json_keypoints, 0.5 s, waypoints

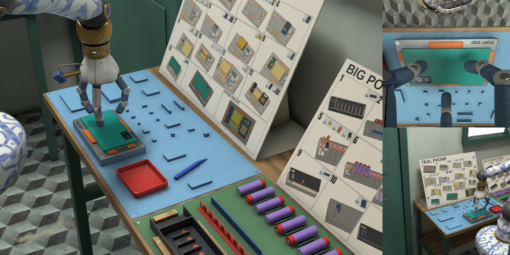R 372 -122 80, 0 0 -100, 70 72 0, 63, tips 0 -40 147, 34 20 147, -34 20 147. Base. Camera -206 -1054 717, 57 62 -53, 73 -68 0
{"arm": {"points": [371.9, -122.0, 199.8, 343.1, -152.0, 79.9, 400.9, -92.4, 79.8], "thumb": [0.0, -40.3, 146.8], "index": [33.8, 19.6, 146.8], "middle": [-33.8, 19.7, 146.7]}, "base": [0.0, 0.0, 0.000]}

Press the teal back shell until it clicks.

{"arm": {"points": [338.9, -113.7, 238.0, 293.8, -160.1, 118.1, 383.6, -67.6, 117.8], "thumb": [0.0, -62.4, 146.8], "index": [54.3, 31.0, 146.9], "middle": [-54.0, 31.1, 146.8]}, "base": [0.0, -0.1, 0.000]}
